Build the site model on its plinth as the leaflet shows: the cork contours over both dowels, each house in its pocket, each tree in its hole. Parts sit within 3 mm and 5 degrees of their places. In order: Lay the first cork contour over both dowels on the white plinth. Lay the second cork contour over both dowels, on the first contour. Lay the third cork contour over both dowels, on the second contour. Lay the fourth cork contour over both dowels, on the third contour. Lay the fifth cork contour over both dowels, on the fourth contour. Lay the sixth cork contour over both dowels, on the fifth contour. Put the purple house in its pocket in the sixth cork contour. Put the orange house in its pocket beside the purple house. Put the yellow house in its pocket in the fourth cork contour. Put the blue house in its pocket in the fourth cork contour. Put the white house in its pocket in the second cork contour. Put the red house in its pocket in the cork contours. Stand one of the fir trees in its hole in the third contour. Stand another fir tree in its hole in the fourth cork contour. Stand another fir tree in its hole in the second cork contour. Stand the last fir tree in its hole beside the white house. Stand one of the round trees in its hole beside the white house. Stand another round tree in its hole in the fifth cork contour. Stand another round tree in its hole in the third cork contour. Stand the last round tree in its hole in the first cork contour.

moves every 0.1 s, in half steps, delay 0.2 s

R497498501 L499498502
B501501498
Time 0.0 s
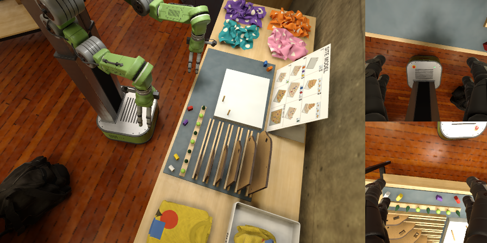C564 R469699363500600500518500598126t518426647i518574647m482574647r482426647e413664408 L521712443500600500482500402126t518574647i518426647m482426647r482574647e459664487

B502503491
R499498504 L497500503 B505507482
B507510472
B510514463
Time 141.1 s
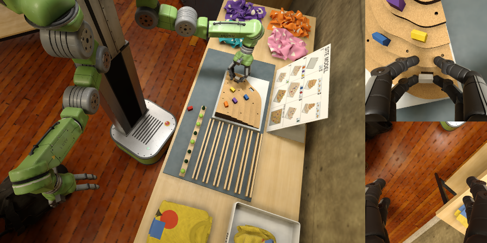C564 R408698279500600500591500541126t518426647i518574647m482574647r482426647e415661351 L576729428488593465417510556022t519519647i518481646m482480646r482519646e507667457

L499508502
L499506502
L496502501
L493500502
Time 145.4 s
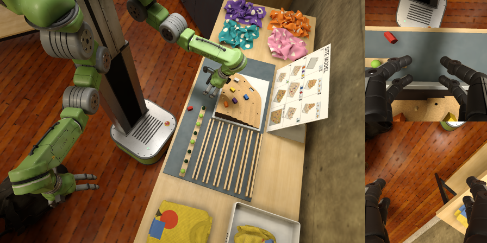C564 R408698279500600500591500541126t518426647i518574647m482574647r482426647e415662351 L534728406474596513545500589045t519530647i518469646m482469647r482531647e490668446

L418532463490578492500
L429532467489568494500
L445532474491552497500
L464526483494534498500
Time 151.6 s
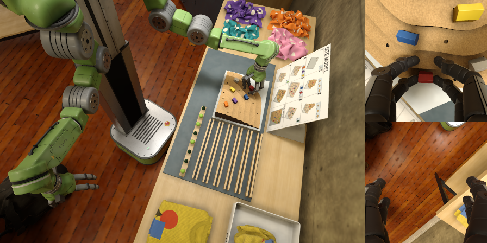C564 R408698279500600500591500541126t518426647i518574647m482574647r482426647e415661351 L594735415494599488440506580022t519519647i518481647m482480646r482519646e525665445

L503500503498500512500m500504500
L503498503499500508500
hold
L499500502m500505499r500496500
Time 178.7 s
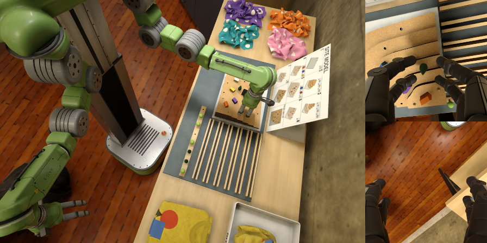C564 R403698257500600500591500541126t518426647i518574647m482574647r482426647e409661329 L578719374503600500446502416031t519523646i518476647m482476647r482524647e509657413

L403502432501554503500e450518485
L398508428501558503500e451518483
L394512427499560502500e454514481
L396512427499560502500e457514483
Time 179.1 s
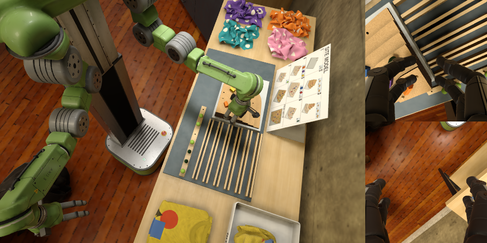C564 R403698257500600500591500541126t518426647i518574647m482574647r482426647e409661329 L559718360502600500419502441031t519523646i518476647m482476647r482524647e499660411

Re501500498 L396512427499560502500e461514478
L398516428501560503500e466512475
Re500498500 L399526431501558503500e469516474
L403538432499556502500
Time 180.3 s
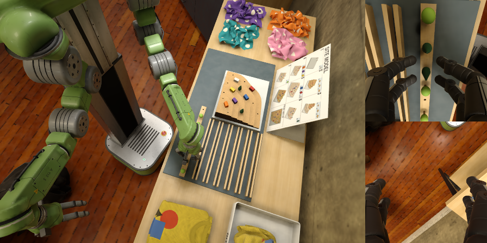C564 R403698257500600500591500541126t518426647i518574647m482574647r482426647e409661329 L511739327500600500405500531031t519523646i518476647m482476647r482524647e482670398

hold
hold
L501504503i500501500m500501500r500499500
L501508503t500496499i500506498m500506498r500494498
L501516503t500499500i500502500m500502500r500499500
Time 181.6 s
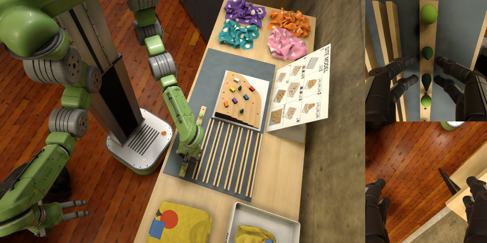C564 R403698257500600500591500541126t518426647i518574647m482574647r482426647e409661329 L512744327500600500405500531028t519522647i518478647m482478647r482522647e482672398

Lt500496500i500502500m500503500r500497500
Lt500494500i500505500m500505500r500495500
Lt500494500r500495500
Li500505500m500504500r500496500
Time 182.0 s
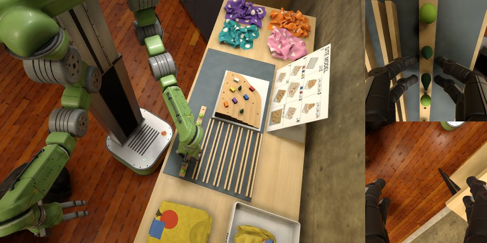C564 R403698257500600500591500541126t518426647i518574647m482574647r482426647e409661329 L512744327500600500405500531025t519520647i518479646m482479646r482521647e482672398

Lt500496499i500504499m500505499r500495499
Lt500499500i500502500m500502500r500498500
Lt500501500
hold
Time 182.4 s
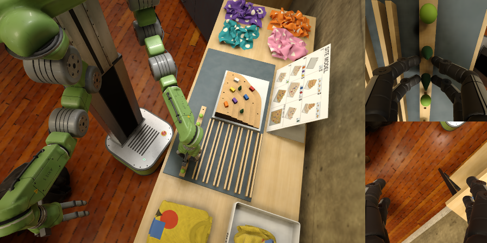C564 R403698257500600500591500541126t518426647i518574647m482574647r482426647e409661329 L512744327500600500405500531015t519516647i518485646m482484647r482516647e482672398

Lt500501500
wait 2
L499496502
L499492502
L499488502
L499484502r500498499
L499484502m500502500
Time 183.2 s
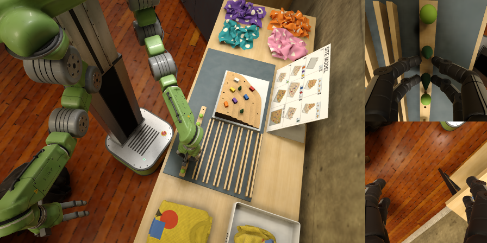C564 R403698257500600500591500541126t518426647i518574647m482574647r482426647e409661329 L512743327500600500405500531015t519516647i518485646m482484647r482516647e482672398

L501482504
L506474508500498500500
L514464514500494500500
L533458526500484500500m500502499
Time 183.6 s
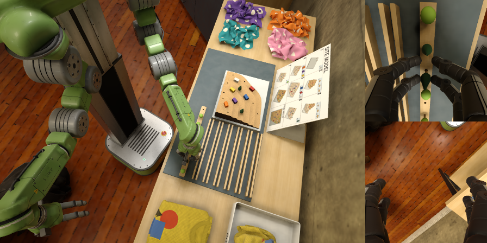C564 R403698257500600500591500541126t518426647i518574647m482574647r482426647e409661329 L512739327500600500405500530015t519516647i518485646m482484647r482516646e482670398

L551456541500476500500
L573456558500466500500
L588458569500460500500r500498500
L594460576500458500500e531488526
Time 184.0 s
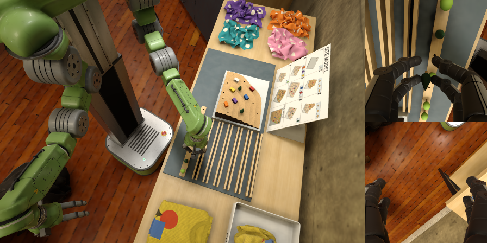C564 R403698257500600500591500541126t518426647i518574647m482574647r482426647e409661329 L522730334500600500401500515015t519516647i518485646m482484647r482516646e485667403

L596462576500456500500e534488523
L596466576502456501500m500502499e538486520
L599464575503456499500
L596466576501456498500
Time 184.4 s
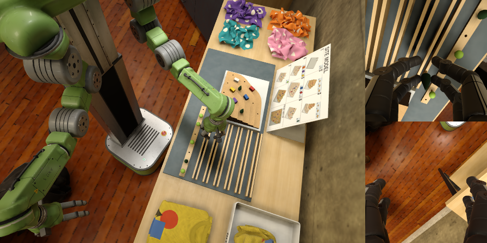C564 R403698257500600500591500541126t518426647i518574647m482574647r482426647e409661329 L542722349500600499401499483015t519516647i518485646m482484647r482516647e492664408

L598464577501456498500
L598468577500456500500
L599468575500456500500
L594480576501456498500r500497499
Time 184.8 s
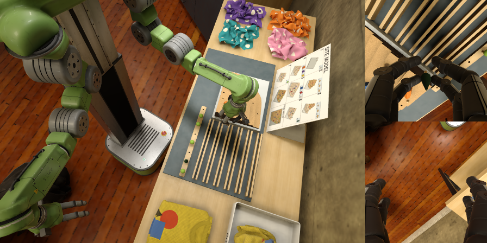C564 R403698257500600500591500541126t518426647i518574647m482574647r482426647e409661329 L563715365500600499412499453015t519516647i518485646m482484646r482516647e502659412

L593494573501458498500
L589520572501458498500
L590538570501460498500e563502514
Re501500498 L583554565501462498500e561514513
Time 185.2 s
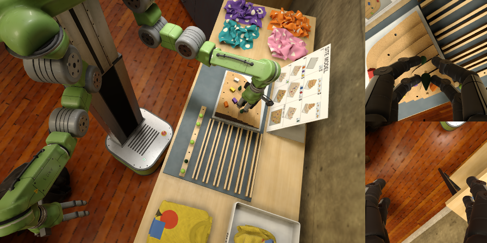C564 R403698257500600500591500541126t518426647i518574647m482574647r482426647e409661329 L583714379499600500430499429015t519516647i518485646m482484646r482516647e514654415

Re501496498 L575560558501466498500e559522514
L558556546501474498500r500497499e545516512
L539548533499482497500e532510507
Re501502498 L520532516499490496500e516508503
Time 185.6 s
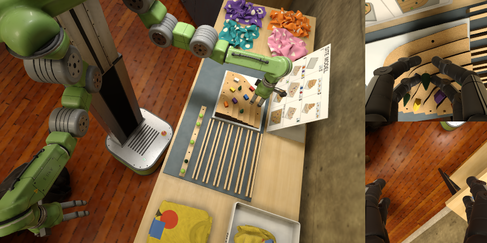C564 R403698257500600500591500541126t518426647i518574647m482574647r482426647e409661329 L599726391499600500449499414015t519516647i518485646m482484646r482516647e527657417

L504518506e504506499
L498506499m500502500e501504498
Le501502498
hold
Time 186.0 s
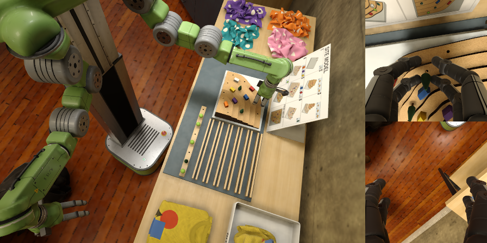C564 R403698257500600500591500541126t518426647i518574647m482574647r482426647e409661329 L601731393500600500453500412015t519516647i518485646m482484647r482515647e529658418

Lm500503499
hold
Lr500498498
hold
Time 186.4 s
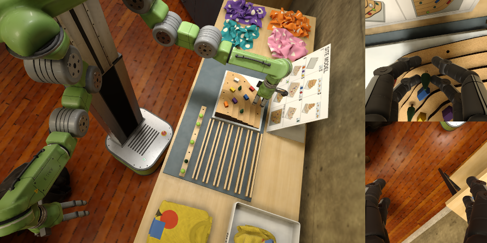C564 R403698257500600500591500541126t518426647i518574647m482574647r482426647e409661329 L601731393500600500453500412015t519516647i518485646m482484647r482515647e528658418

L496498499r500498499
hold
hold
hold
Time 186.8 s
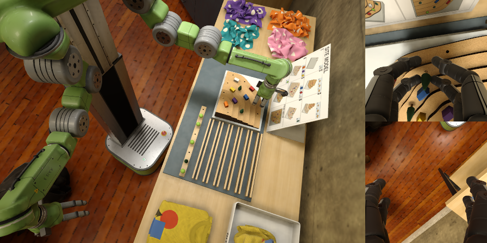C564 R403698257500600500591500541126t518426647i518574647m482574647r482426647e409661329 L601731393501600500453500412015t519516647i518485646m482484647r482516646e528658418

L499500502503500499500
L497500501505500498500
L496500501508500496500m500503499
L496500501508500496500r500497500
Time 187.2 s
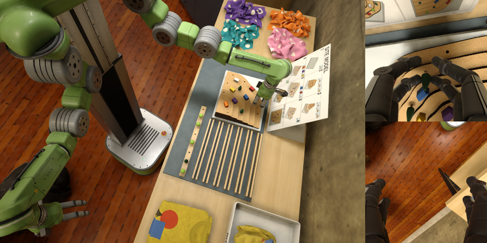C564 R403698257500600500591500541126t518426647i518574647m482574647r482426647e409661329 L601731393501600501453502412015t519516647i518485646m482484647r482516646e528658417

L497502501
L497504503
hold
L497500503
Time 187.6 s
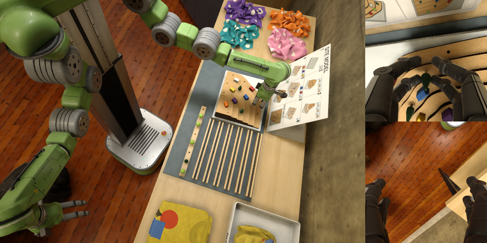C564 R403698257500600500591500541126t518426647i518574647m482574647r482426647e409661329 L601732393503600505453506412015t519516647i518485646m482484647r482516647e527659416

hold
hold
hold
L499498504493500502500
L499500504490500505500
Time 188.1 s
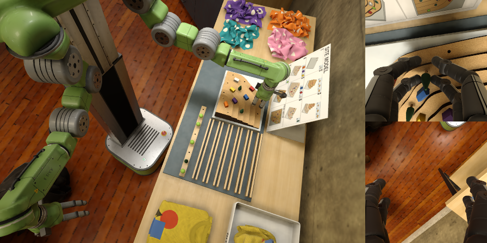C564 R403698257500600500591500541126t518426647i518574647m482574647r482426647e409661329 L601732393503600505453506412015t519516647i518485646m482484647r482516647e527659417

L496502505492500504500
L494504504
L494504504
hold
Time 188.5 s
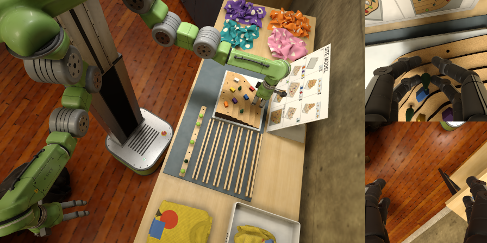C564 R403698257500600500591500541126t518426647i518574647m482574647r482426647e409661329 L600733393501600500453500412015t519516647i518485646m482484647r482516647e527659418

hold
hold
hold
L502504501500500506500
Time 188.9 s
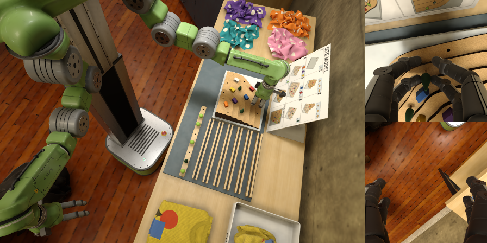C564 R403698257500600500591500541126t518426647i518574647m482574647r482426647e409661329 L600733393501600500453500412015t519516647i518485646m482484647r482516647e527659418

L502506501500500511500
L502506501e524488493
Re501500498 L499506502e507506498
Le503508499
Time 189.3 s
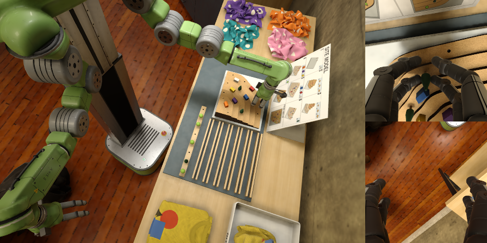C564 R403698257500600500591500541126t518426647i518574647m482574647r482426647e409661329 L601734393496600500453498412015t519516647i518485646m482484647r482516647e531656417

hold
Lr500498499
hold
hold
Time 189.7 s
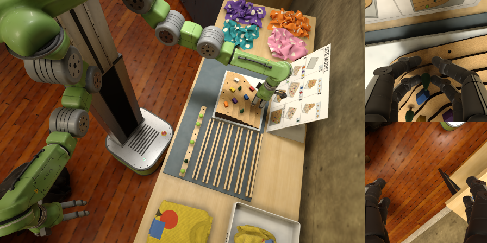C564 R403698257500600500591500541126t518426647i518574647m482574647r482426647e409661329 L601734393496600500453498412015t519516647i518485646m482485647r482516647e531658417

hold
Lr500497499
hold
Lt500503500i500497500m500500499r500500499
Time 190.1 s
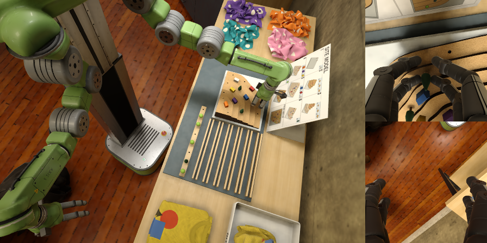C564 R403698257500600500591500541126t518426647i518574647m482574647r482426647e409661329 L601735393496600500453498412015t519516647i518485646m482485647r482516647e531658417

Lt500508500i500492500m500493499r500507499
Lm500492499r500508499
Lm500493500r500507500
hold
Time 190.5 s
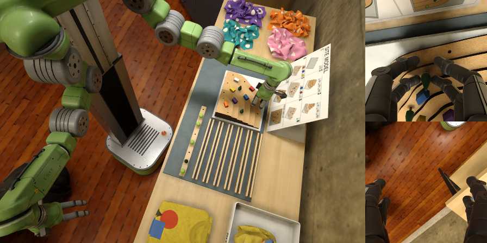C564 R403698257500600500591500541126t518426647i518574647m482574647r482426647e409661329 L601735393496600500453498412028t519522647i518479646m482480646r482520646e531658417

Lm500499501r500501501
L497498501
L497492501
L497482501500502500500
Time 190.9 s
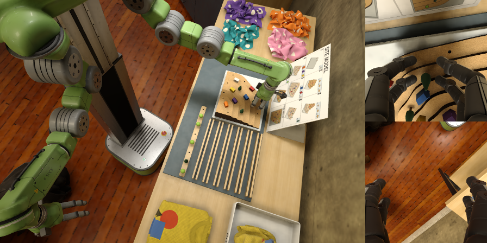C564 R403698257500600500591500541126t518426647i518574647m482574647r482426647e409661329 L601735393496600500453498412031t519524647i518477646m482476646r482524646e531658417

L492464497500506500500
L486444493500514500500
L472424482500528500500
L459412473500542500500e467488491
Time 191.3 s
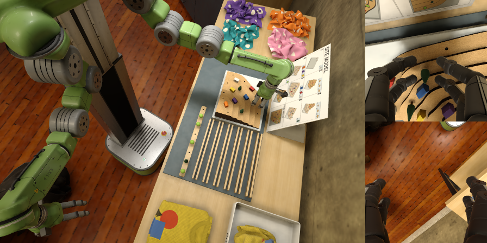C564 R403698257500600500591500541126t518426647i518574647m482574647r482426647e409661329 L600728392496600501449499414031t519524647i518477646m482477647r482524647e529656417

L444422461500556500500e459500485
L433442451500568500500
L424472446500578500500
L423494443499582502500
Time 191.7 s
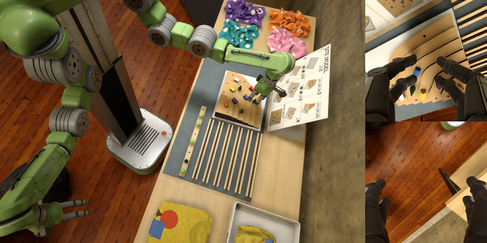C564 R403698257500600500591500541126t518426647i518574647m482574647r482426647e409661329 L589713385498600502421499438031t519524647i518477646m482477647r482524647e520656415

L421510442499584502500
L419516440499584502500
L417520441499586502500
L419518442499586502500e457534485
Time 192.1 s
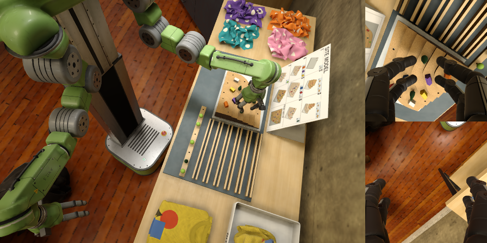C564 R403698257500600500591500541126t518426647i518574647m482574647r482426647e409661329 L573713373500600502400500493031t519524647i518477646m482477647r482524647e509662412

L421516442500584500500e459534485
Re501500498 L421518442500582500500e460532486
L421516442499584502500
L420518444499584504500
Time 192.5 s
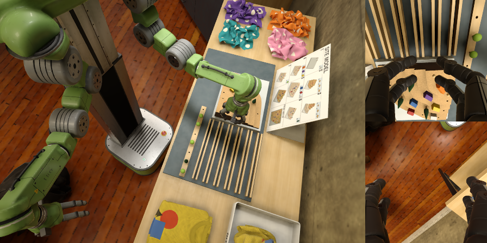C564 R403698257500600500591500541126t518426647i518574647m482574647r482426647e409661329 L557717360502600502414500551031t519524647i518477646m482477647r482524647e499669409

L422518445499584502500
L422518445497584501500
L423516443497584501500
L421516442499584502500
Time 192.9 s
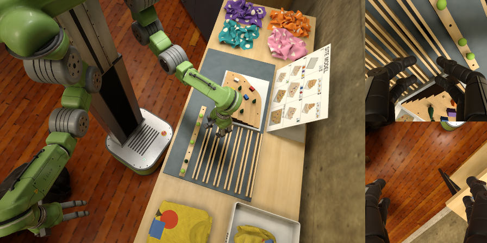C564 R403698257500600500591500541126t518426647i518574647m482574647r482426647e409661329 L540721348502600501459500591031t519524647i518477646m482477647r482524647e492673406

L421516442499584502500
L423516443499582502500
Re501498498 L423516443499582502500e478518471
L422518445499582502500
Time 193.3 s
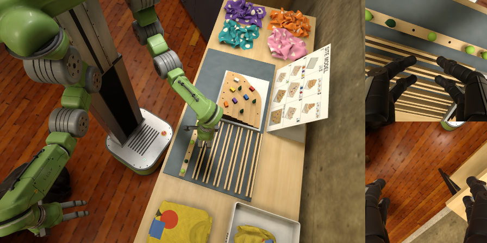C564 R403698257500600500591500541126t518426647i518574647m482574647r482426647e409661329 L524724336502600500518499598031t519524647i518477646m482477647r482524647e486676402

L429528449499576502500
L441538458499564502500
L459546473499544502500
L476548485497526501500
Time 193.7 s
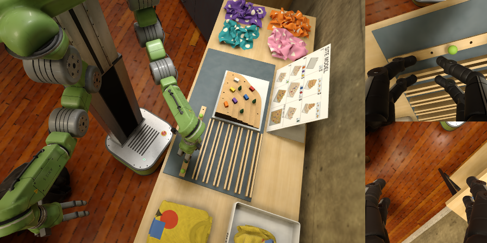C564 R403698257500600500591500541126t518426647i518574647m482574647r482426647e409661329 L509730325501600501565499576031t519524647i518477646m482477647r482524647e482679396

L489538494498512499500
L496524501
L499510502
hold
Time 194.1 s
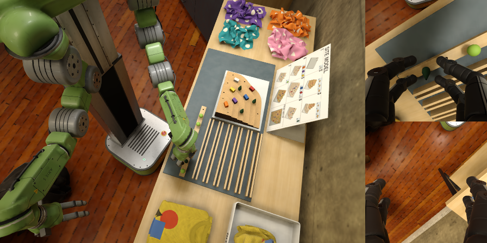C564 R403698257500600500591500541126t518426647i518574647m482574647r482426647e409661329 L506738322501600500574499567031t519524647i518477646m482477647r482524647e481681395

hold
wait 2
L501498504
hold
L501498504
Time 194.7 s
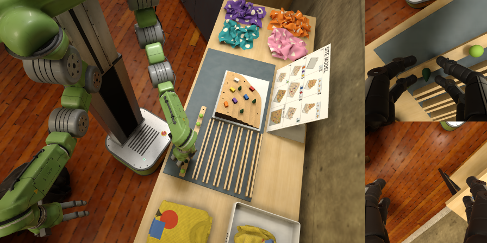C564 R403698257500600500591500541126t518426647i518574647m482574647r482426647e409661329 L506739322501600500574500567031t519524647i518477646m482477647r482524647e481682395

hold
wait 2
L499504502t500497499i500503499m500503499r500497499
L499510502t500494498i500508498m500508498r500492498
L501516503499500502500t500498500i500502500m500502500r500498500
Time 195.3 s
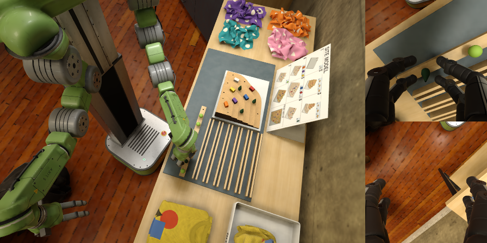C564 R403698257500600500591500541126t518426647i518574647m482574647r482426647e409661329 L506739322501600500574500567030t519523647i518477646m482477646r482523646e481682395

L501520503t500496499i500505499m500506499r500494499
L499518502t500502501i500497501m500497501r500503501
L499512504i500497501
L499506504t500503501
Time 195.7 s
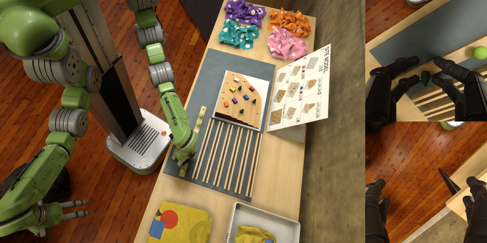C564 R403698257500600500591500541126t518426647i518574647m482574647r482426647e409661329 L506743322500600500574500567021t519519646i518482645m482482646r482518646e481682395

hold
L499498502
hold
L499498502
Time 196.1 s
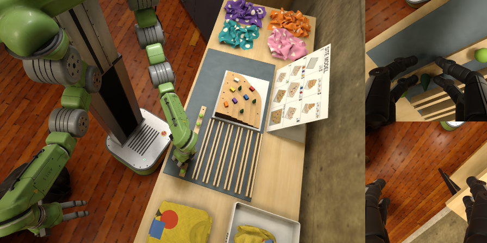C564 R403698257500600500591500541126t518426647i518574647m482574647r482426647e409661329 L506744322500600500574500567027t519522646i518479646m482479646r482521646e481683395

hold
Lt500495500i500505500m500504500r500496500
hold
Lt500495500i500505500m500505500r500496500
Lt500498499i500502499m500502499
Lt500495499i500507498m500507498r500493498
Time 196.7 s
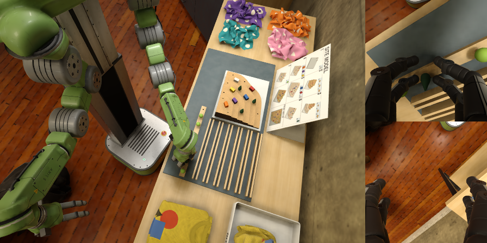C564 R403698257500600500591500541126t518426647i518574647m482574647r482426647e409661329 L506744322500600500574500567019t519517646i518482647m482482646r482518646e481683395

Lt500499500i500501500m500501500r500499500
Lt500497499i500505499m500505499r500495498
Lt500502501i500498501m500500501r500500501
hold
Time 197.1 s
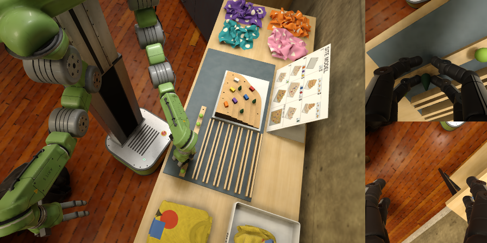C564 R403698257500600500591500541126t518426647i518574647m482574647r482426647e409661329 L506744322500600500574500567012t519514646i518486646m482484646r482516646e481683395

hold
L499498502r500499500
L499494502
L499490502m500501500
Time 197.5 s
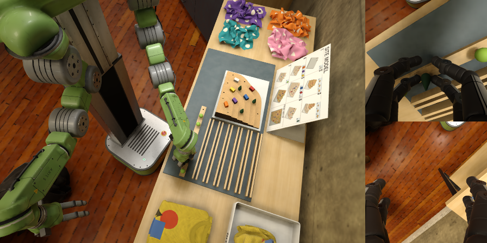C564 R403698257500600500591500541126t518426647i518574647m482574647r482426647e409661329 L506744322500600500574500567014t519515647i518485646m482484647r482516647e481683395

L499484502
L499484504
L499484504
L502480507500502500500m500502499r500498499
